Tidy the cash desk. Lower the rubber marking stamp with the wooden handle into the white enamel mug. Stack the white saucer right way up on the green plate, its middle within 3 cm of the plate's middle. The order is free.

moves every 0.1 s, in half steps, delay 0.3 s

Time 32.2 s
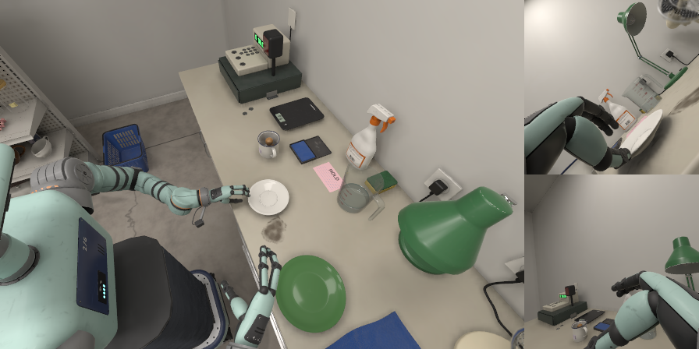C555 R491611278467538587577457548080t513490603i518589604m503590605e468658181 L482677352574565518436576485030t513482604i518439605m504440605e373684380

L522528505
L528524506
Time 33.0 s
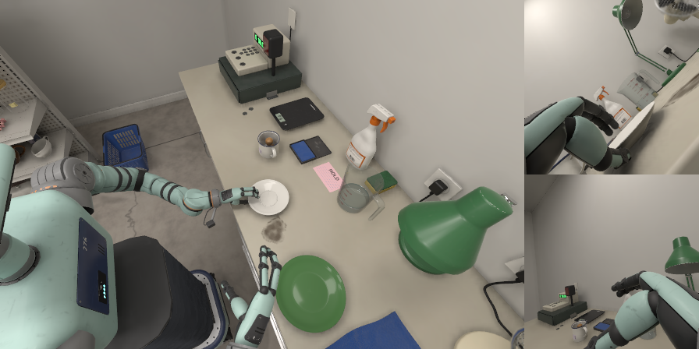C555 R491612278467538587577457548080t513490603i518589604m503590605e468658181 L490682354574565518436576485030t513482604i518439605m504440605e378684379

hold
Lt500498500i500502500m500503500
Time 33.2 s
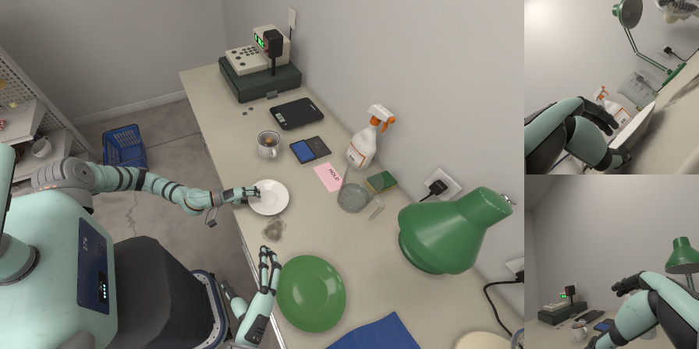C555 R491611278467538587577457548080t513490603i518589604m503590605e468658181 L491682354574565518436576485030t513482604i518439605m504440605e379684379

Lt500496500i500504500m500505500
Lt500499500i500504500m500506500
Lt500501500i500504500m500506500
Li500504500m500506500
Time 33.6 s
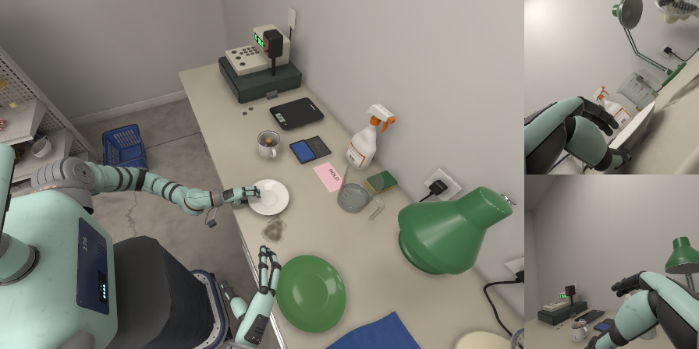C555 R491611278467538587577457548080t513490603i518589604m503590605e468658181 L491682354574565518436576485028t513482604i518440605m504441606e379684379

Li500504500m500506500
Li500504500m500506500
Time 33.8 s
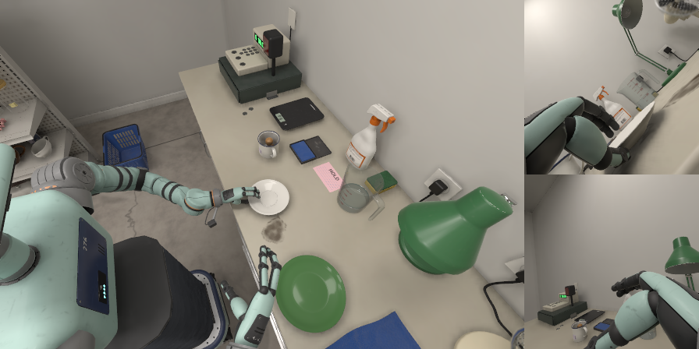C555 R491611278467538587577457548080t513490603i518589604m503590605e468658181 L491682354574565518436576485024t513481604i518443605m504445606e379684379

Li500504500m500506499
Li500504500m500506499
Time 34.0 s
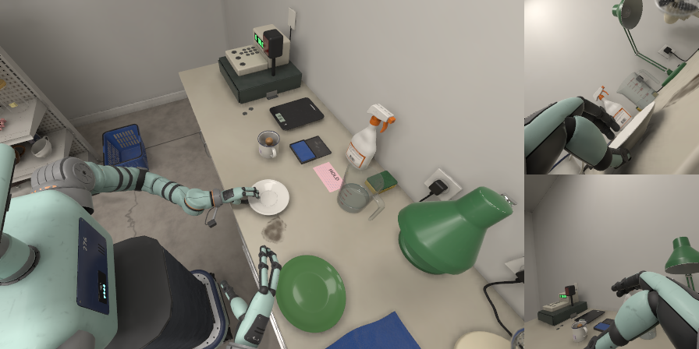C555 R491611278467538587577457548080t513490603i518589604m503590605e468658181 L491682354574565518436576485023t512482604i518445605m504448606e379684379

Li500505500m500505500
Li500505500
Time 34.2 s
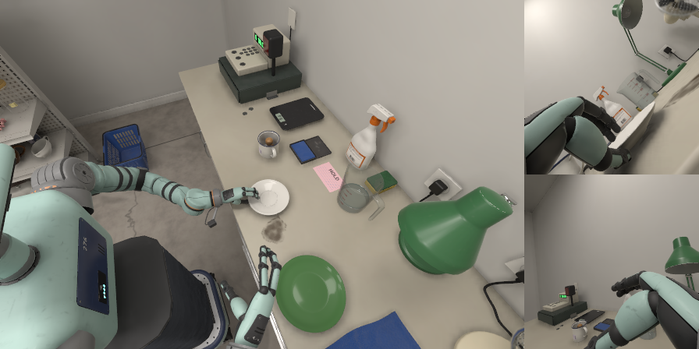C555 R491611278467538587577457548080t513490603i518589604m503590605e468658181 L491682354574565518436576485020t512482604i518447605m504451606e379684379

Li500505500
Li500505500
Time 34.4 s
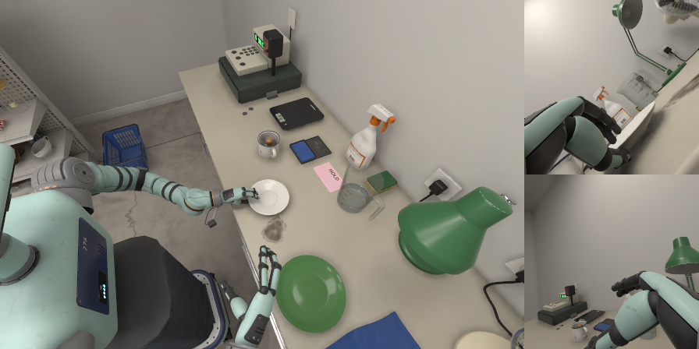C555 R491611278467538587577457548080t513490603i518589604m503590605e468658181 L491682354574565518436576485017t512482604i518450605m504456605e379684379

Lt500494499i500502499m500502499
Lt501482496i499509496m500505497
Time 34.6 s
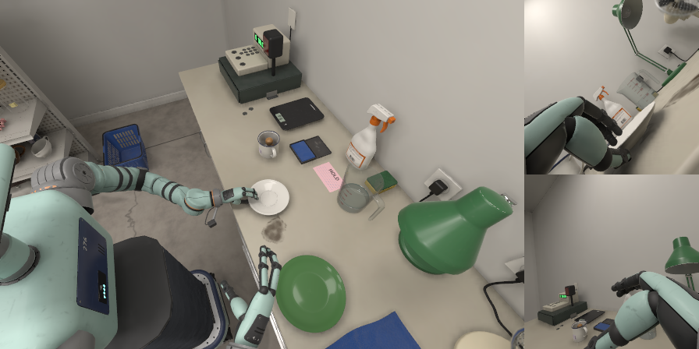C555 R491611278467538587577457548080t513490603i518589604m503590605e468658181 L491682354574565518436576485015t512482604i518452605m504457605e379684379

Lt500497500i500502500m500501500
Lt501487497i499508497m500504498
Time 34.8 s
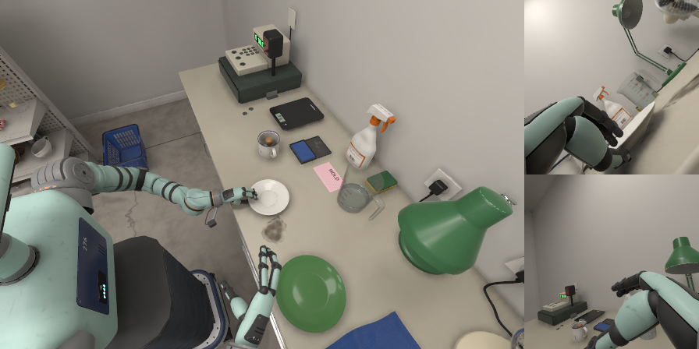C555 R491611278467538587577457548080t513490603i518589604m503590605e468658181 L491682354574565518436576485013t512482604i518456606m504458605e379684379

Lt503477491i498514492m501508495
L500494500t504468484i498520487m501510493
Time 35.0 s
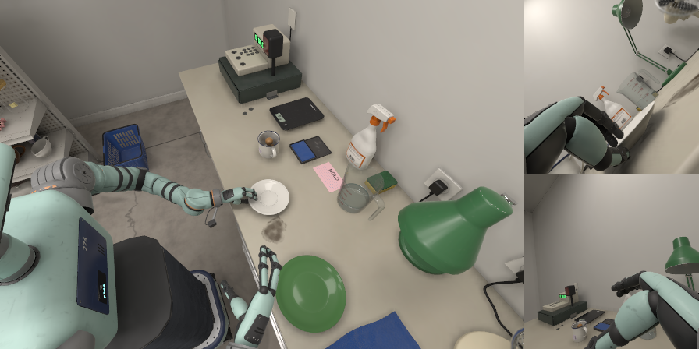C555 R491611278467538587577457548080t513490603i518589604m503590605e468658181 L491682354574565518436576485006t513477604i518458604m504460604e379684379

L504478502i498517489
L507460503499502497500t504468483i497519489m502512494
